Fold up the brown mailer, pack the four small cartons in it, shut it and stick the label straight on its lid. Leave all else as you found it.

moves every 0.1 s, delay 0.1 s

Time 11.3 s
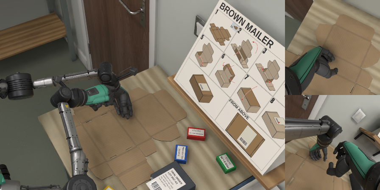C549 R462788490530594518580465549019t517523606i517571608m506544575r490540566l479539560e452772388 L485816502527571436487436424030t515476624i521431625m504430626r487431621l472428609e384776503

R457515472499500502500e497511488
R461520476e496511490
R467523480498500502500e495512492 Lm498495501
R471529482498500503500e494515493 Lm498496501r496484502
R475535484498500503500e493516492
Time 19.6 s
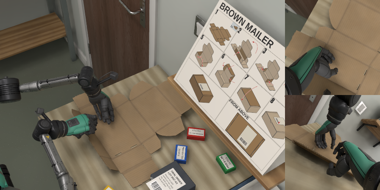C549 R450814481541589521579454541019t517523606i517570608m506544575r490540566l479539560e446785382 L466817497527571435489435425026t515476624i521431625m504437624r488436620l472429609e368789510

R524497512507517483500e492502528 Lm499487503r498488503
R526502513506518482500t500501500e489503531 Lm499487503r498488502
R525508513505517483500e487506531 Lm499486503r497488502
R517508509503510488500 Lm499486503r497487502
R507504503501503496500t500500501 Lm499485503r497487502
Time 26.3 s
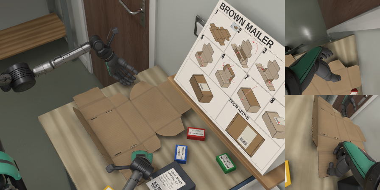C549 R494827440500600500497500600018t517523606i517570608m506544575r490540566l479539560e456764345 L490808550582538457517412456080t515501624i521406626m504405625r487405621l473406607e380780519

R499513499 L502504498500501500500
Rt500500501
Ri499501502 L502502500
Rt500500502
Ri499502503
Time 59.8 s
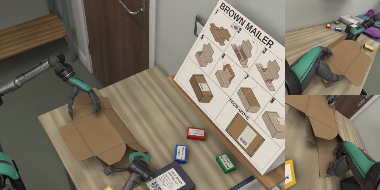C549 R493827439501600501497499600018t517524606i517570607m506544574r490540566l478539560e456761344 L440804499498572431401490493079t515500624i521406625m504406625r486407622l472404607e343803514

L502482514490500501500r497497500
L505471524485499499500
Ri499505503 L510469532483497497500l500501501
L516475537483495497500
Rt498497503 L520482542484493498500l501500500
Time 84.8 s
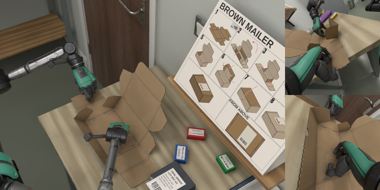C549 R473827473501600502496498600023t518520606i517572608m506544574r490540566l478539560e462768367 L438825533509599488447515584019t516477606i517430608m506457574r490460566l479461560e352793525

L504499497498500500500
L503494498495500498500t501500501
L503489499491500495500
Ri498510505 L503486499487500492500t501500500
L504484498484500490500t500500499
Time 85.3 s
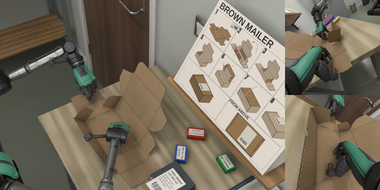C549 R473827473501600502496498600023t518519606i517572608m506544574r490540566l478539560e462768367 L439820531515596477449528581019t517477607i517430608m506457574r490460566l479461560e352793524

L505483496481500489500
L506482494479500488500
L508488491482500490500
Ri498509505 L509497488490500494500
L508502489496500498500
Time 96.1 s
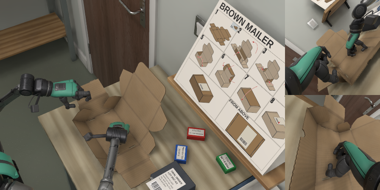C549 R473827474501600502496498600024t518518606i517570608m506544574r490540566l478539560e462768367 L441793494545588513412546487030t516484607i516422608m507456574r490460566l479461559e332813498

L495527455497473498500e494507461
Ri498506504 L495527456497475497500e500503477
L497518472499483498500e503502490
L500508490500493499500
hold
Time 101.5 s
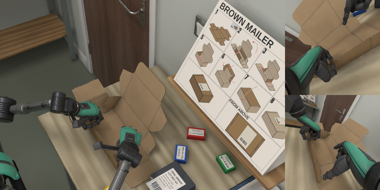C549 R481802454478593529520475595072t515488623i515605624m506544574r490540566l478539560e455760341 L451813485503600501415503447000t518466606i520451605m507455562r490458556l478458551e360807501

R507503485509507509500
R506503486509506509500
R506504487508506509500
R506505488508506509500
R505506488509506509500
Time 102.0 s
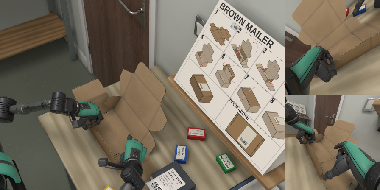C549 R483802445468582548537464586072t515488623i515606624m506544574r490540566l478539560e447760331 L451813485503600501415503447000t518466606i520451605m507455562r490458556l478458551e360807501

R504506488509506509500
R504506489509507509500
R503507491509507509500
R502508493508506509500
R502505496505504506500
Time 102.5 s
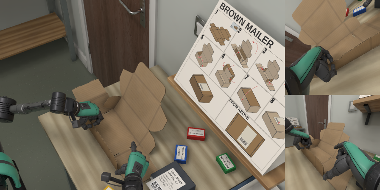C549 R484804440464569563551458575072t515488623i515606624m506544574r490540566l478539560e443760327 L451813485503600501415503447000t518466606i520451605m507455562r490458556l478458551e360807501

R502502499
hold
hold
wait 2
R503502503
hold
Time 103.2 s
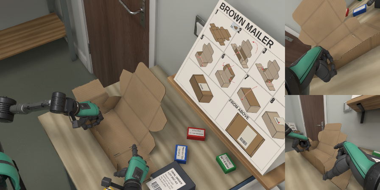C549 R484805439463564567555457572072t515488623i515606624m506544574r490540566l478539560e442761326 L451813485503600501415503447000t518466606i520451605m507455562r490458556l478458551e360807501

hold
hold
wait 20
R493510515e499517505
R487518527e499530512
R489519529e499532515
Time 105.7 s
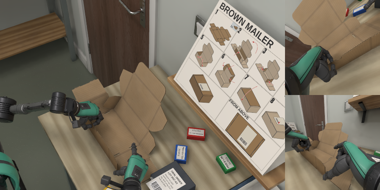C549 R481808444462564567555458572072t515488623i515606624m506544574r490540566l478539560e442768328 L451813485503600501415503447000t518466606i520451605m507455562r490458556l478458551e360807501

R501512523e502523515
R513508519
R523506520
R526503523
R522503527
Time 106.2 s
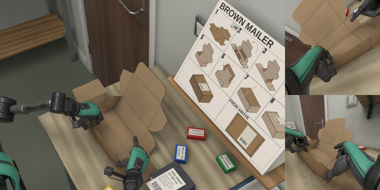C549 R485812454462564567555458572073t516487622i515606624m506544574r490540566l478539560e445776336 L451813485503600501415503447000t518466605i520451606m507455562r490458556l478458551e360807501

R514502530
R506501532t499502501
R497501532t499503501
R490501530t499504501
R482501526
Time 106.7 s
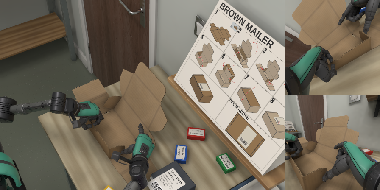C549 R488812469462564567555458572074t515486622i515606624m506544574r490540566l478539560e450780349 L451813485503600501415503447000t518465605i520451606m507455562r490458556l478458551e360807501

R476501522t500505501e504497504
R472501514t501503501e502494497
R472501506e500493492
R482501502t502501500e499496493
R496501501e500499498
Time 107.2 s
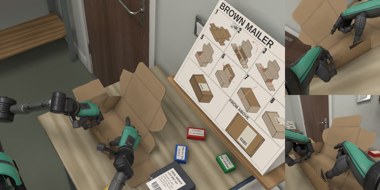C549 R475812476463564567555457572069t514491623i515606624m506544574r490540566l478539560e452779350 L451813485503600501415503447000t518465605i520451606m507455562r490458556l478458551e360807501

R517502500t502500499e500504505
R533502498t502500500e501506510
R538502490t502500500e500506507
R536501481t501499500e499503501
R531501473t499497500e497500494
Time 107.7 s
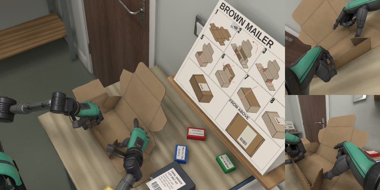C549 R488812472462564567555458572068t516491623i515606624m506544574r490540566l478539560e452781352 L451813485503600501415503447000t518465605i520451606m507455562r490458556l478458551e360807501

R527501469499502501500e497495488
R523502465493507505500
R520501465486513509500
R514500473483516511500
R507500483483517511500
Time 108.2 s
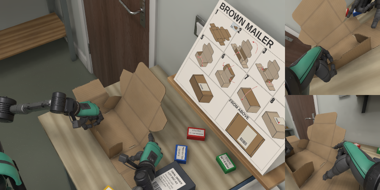C549 R498812455466571562569475567072t515488623i515606624m506544574r490540566l478539560e452769342 L451813485503600501415503447000t518465605i520451606m507455562r490458556l478458551e360807501

R501500491483516511500
R499499495484516511500
R498500498484516510500
R498500500482518511500
R499500500480520513500
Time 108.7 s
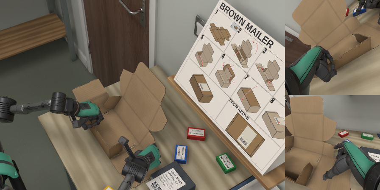C549 R498812452468580551586502550072t515488623i515606624m506544574r490540566l478539560e455757340 L451813485503600501415503447000t518465605i520451606m507455562r490458556l478458551e360807501

R500499500482519511500
R501500501486515509500
R509507509491508506500
R518515518
R510514520502496502500
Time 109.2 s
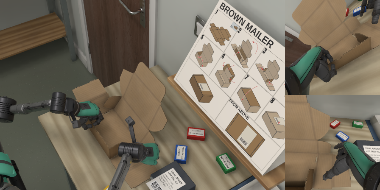C549 R499813453466586539594526524072t515488623i515606624m506544574r490540566l478539560e459755348 L451813485503600501415503447000t518465605i520451606m507455562r490458556l478458551e360807501

R492508516507490502500
R480498503508489502500
R477491491506490502500
R474489487505491503500i502497501e491492477
R471491490505491503500
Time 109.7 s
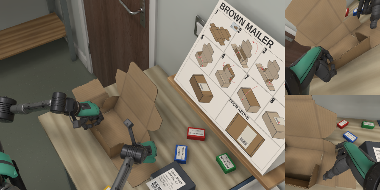C549 R493813455458581541588525540073t515488623i514608623m506544574r490540566l478539560e459758348 L451813486503600501415503447000t518465605i520451606m507455562r490458556l478458551e360807501

R472493499505492503500i502497501
R473494508504492503500
R478494519503495502500 L501511501
R484495527
R493497532
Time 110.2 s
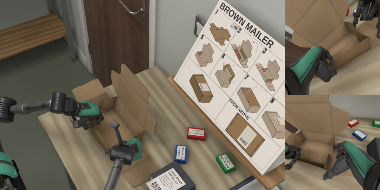C549 R479809458450576541582525551071t515488623i515605624m506544574r490540566l478539560e457756343 L451813486503600501415503447000t518465605i520451606m507455562r490458556l478458551e360807501

R501501534
R508506533
R512511530i501499500e509505530
R510510520i501498500
R505505508i500498501
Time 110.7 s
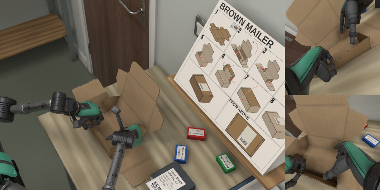C549 R481811474450576541582526551070t515488623i516602624m506544574r490540566l478539560e463760359 L452813486503600501415503447000t518465605i520451606m507455562r490458556l478458551e360807501

R498495492500500500500i500498501
R494486479i500497501
R497484470i500497501
R503488466i499500500
R511494465i499505499
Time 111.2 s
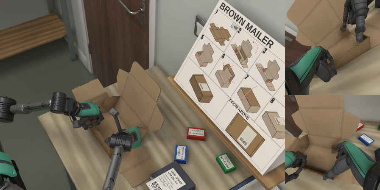C549 R479806465451576542582525551068t515488623i516598626m506544574r490540566l478539560e461757352 L452813486503600501415503447000t518465605i520451606m507455562r490458556l478458551e360807501

R517497467i499507498
R517499475500500503500
R514499486500502506500
R513498495501504511500
R514497498502506516500
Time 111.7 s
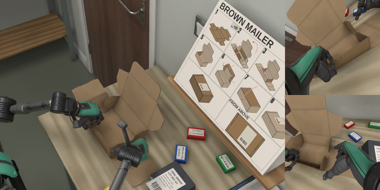C549 R485804452447573543582529550071t515488623i515605624m506544574r490540566l478539560e456755342 L452813486503600501415503447000t518465605i520451606m507455562r490458556l478458551e360807501

R516495501503508522500
R517494504504510527500
R519494507504512532500
R520494509504513534500e508507521
R515496508503510525500e506504516
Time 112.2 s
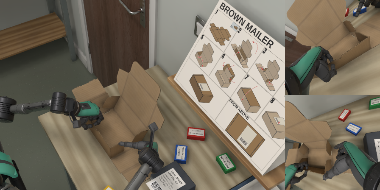C549 R494799455429537559566565538071t515488623i515605624m506544574r490540566l478539560e460759350 L452813486503600501415503447000t518465605i520451606m507455562r490458556l478458551e360807501

R507498504502505512500
hold
R501501501500500500500
hold
Rt500498500i501503499m500500502
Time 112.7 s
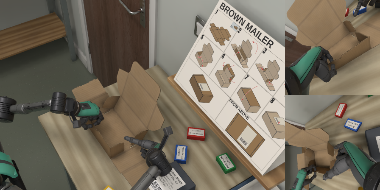C549 R495798456428529563560571537071t515488623i515605624m506544574r490540566l478539560e460759351 L452813486503600501415503447000t518465605i520451606m507455562r490458556l478458551e360807501

Rt500492496i502511495m499504513r500499506l500500502
Rt500484492i504518490m497532537r497514535l500502521
Rt501480487i505521485m498564537r496552548l496528543
Rt501484488i504517488m499578519r496585531l491569534
Rt500490491i503510490m500554499r498570508l490583502
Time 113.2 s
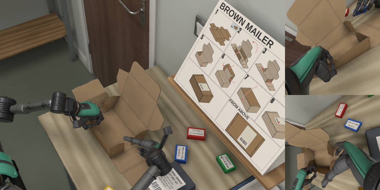C549 R495798456428529563560571537096t515470613i519624614m504587616r486568611l477550595e460759351 L452813486503600501415503447000t518465605i520451606m507455562r490458556l478458551e360807501

Ri501504495m500525494r502542490l495557482
Rt497499498m500510495r502516492l499523482
Rm500506497l500507493
R503509510501499498500t499500500
R506520523502497494500t502500499
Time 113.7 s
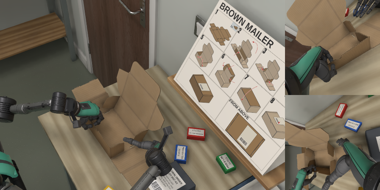C549 R495798456428529563560571537096t513464607i521630607m504630608r488630605l469624584e460759351 L452813486503600501415503447000t518465605i520451606m507455562r490458556l478458551e360807501

R504524531501497494500
R499519532
R493511528
R488505524
R487501516501500498500
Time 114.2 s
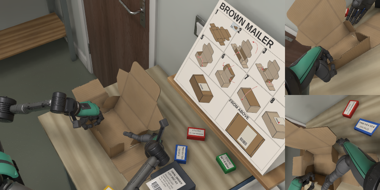C549 R493807471428533561563566540096t515464606i521630607m504630608r488630605l469625583e462764363 L452813486503600501415503447000t518465605i520451606m507455562r490458556l478458551e360807501

R489501507501499494500
R487503496501497487500e498494483
R483505489502494480500e496491474
R481507487502493476500
R482509489501494476500
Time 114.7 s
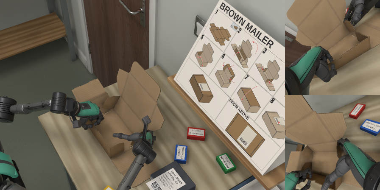C549 R486808470433546558574550546096t515464606i521630607m504630608r488630605l469625583e462762357 L452813486503600501415503447000t518465605i520451606m507455562r490458556l478458551e360807501

R486511493503497476500
R491513497507499477500i500499501
R495513499507499483500
R497511500504499492500i501498501
R499509501i502497502
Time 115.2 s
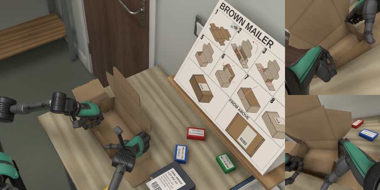C549 R481813467451563560584516551096t518463605i520631606m504630608r488630605l469625583e458761347 L451813485503600501415503447000t518465605i520451606m507455562r490458556l478458551e360807501

R499509501t495501502
Rt493502502
R499508501500500499500t492502502i502498502
hold
Rt489502501
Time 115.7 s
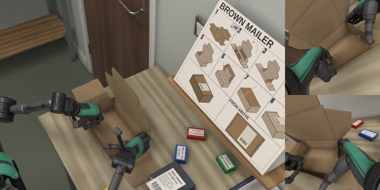C549 R481814466451563560584517551096t521463606i521631606m504630608r488630605l469625583e458761346 L451813485503600501415503447000t518465605i520451606m507455562r490458556l478458551e360807501

Rt488502501i502497502 Lt500491494i502514491r500499500
Rt488502501 Lt501489497i501508498
Rt487502501 Lt502497506i498496512m500501503
Lt499520519i495468521m499501506r500502502l500501501
R499508502t486503501 Lt496537518i494452516m500503507r500502506l501501504
Rt485503500 Lt496543510i498456506m500501507r500502508l501502506
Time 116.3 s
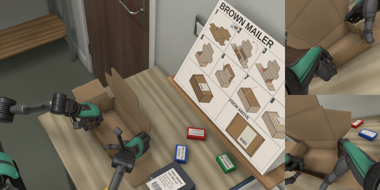C549 R481814466451563560584517551096t519463606i521630607m504630608r488630605l469625583e458761346 L452815485502600501415503447014t519474619i516433625m507456563r490458557l478459552e360807501

Rt484503500 Lt499526501i500475498m500500507l500501504
Lt500513498i501487497m499499508r500500504
Rt485503501 Lt500505498m499499509l500500502
Rt485504501 Lm499499509r500500502
R499509501 L500498501t499494501i500507502m500499510r500500501l501501503
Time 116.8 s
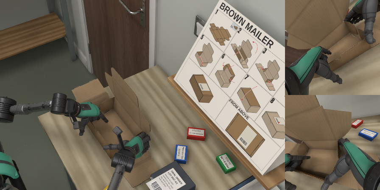C549 R481813466451563560585518550096t517463606i521630607m504630608r488630605l469625583e458761347 L452814485502600502415503447069t515510623i515395624m506457566r490460565l478460558e360807501

R498509500t485504501 L499478500t500487501i500511501m500499509
R497509499i501498502 L498462500t500483501i500511501m500499505e520486511
R497509499 L499458499t500487500i500511500e523481515
R498509499t486504502 L500467502502501497500t500489500i500512500
L502476504505502490500t500487500i500512500
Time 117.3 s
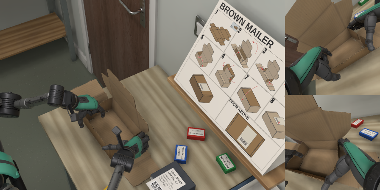C549 R480813466450563560584518551096t515463605i522630607m504630608r488630605l469625583e457761346 L451802485502600502415503447048t515495624i515408625m506456574r490460566l479461560e367803504

L504481509509504482500t500487500i500511500e482504510
Rt486504502 L506485513513505475500t500489500i500512500e466508513
L508489516515506470500t500491500i500512500e455507518
L510492517516507469500t500492500i500511500e449503521
L512494518515507472500t501496499i501507499m500500499r500500499l500500499e455499518
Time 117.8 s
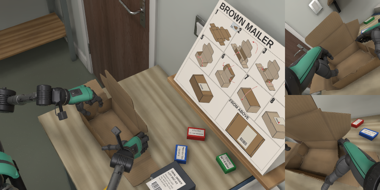C549 R479813466450563560584518551096t516463606i522630607m504630608r488630605l469625583e457761346 L455791491541589520421545458019t515477624i515429626m506456574r490460566l479461560e352803512

Ri500498501 L515496517511506478500t500501500i500502500m500500501r500501500l500499500e468497512
L519499517507504485500t500500499i500502500m500500501r499500500e485497507
L524501518t501488498i501513497m500500499r500500499l500500499e502497505
L526502518501500497500t500500501i500501500m500500499r500499500l500501500e512496503
L524501516t500497500i500503499
